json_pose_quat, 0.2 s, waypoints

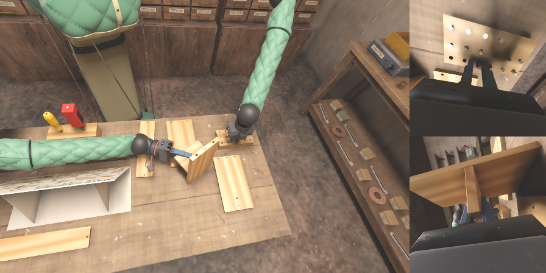R 686 48 117, 75 66 1, 1 0 -100, 16. L 709 305 55, 0 0 -100, 42 91 0, 20. Base. Camera 950 -182 868, -35 39 -85, 58 80 13
{"right": {"position": [0.686, 0.048, 0.117], "rotation": [0.647, -0.643, 0.286, -0.294], "gripper": 0.016}, "left": {"position": [0.709, 0.305, 0.055], "rotation": [0.002, -0.217, -0.976, 0.000], "gripper": 0.020}, "base": [0.000, 0.000, 0.000]}

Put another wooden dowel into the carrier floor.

{"right": {"position": [0.686, 0.047, 0.115], "rotation": [0.645, -0.644, 0.289, -0.292], "gripper": 0.000}, "left": {"rotation": [0.004, -0.217, -0.976, -0.001], "gripper": 0.000}}
